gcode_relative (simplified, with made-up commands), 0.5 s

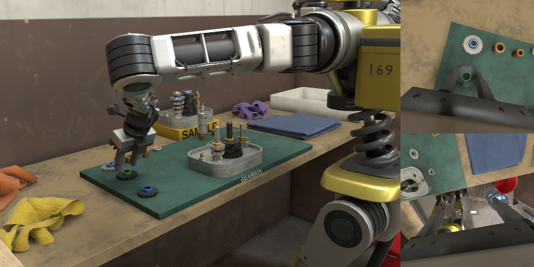R 280 -270 1139, 0 0 -100, 0 -100 0, 110. L 502 325 857, 50 0 -87, 0 -100 0, 40. Base. Camera -356 856 1228, 69 -66 -28, -70 -72 -3

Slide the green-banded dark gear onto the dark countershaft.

T2 G91 G1 X0.1 Y-0.2 Z-10.3
